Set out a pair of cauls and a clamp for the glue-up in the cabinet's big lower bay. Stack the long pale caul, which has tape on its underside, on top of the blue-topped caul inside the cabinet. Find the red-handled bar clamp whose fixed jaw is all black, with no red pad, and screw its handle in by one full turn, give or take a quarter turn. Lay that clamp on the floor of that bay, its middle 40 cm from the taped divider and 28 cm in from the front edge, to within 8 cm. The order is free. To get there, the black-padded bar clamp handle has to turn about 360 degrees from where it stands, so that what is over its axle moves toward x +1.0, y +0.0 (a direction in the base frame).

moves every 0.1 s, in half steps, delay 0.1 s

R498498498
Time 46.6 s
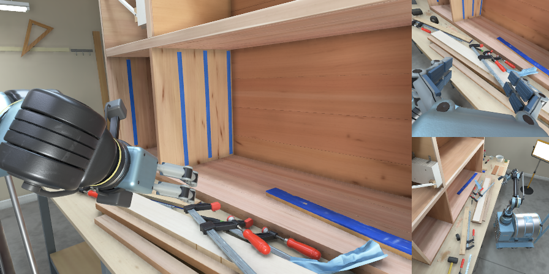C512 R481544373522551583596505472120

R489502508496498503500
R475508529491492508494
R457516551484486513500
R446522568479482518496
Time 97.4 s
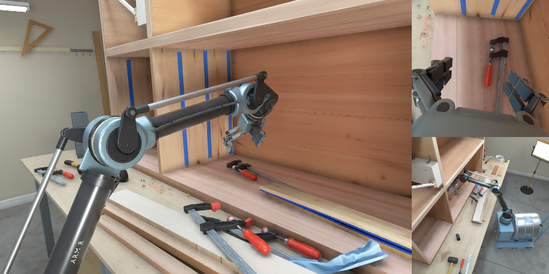C512 R538569541475579556591500541120

done
